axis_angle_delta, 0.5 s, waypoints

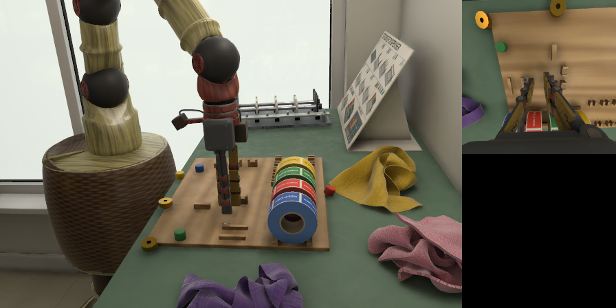R 469 -352 47, 0 0 -100, -9 100 0, 22. Camera 690 -1101 450, -25 90 -36, 97 24 -7

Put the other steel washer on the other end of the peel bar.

position: 0.1 -0.6 -2.1
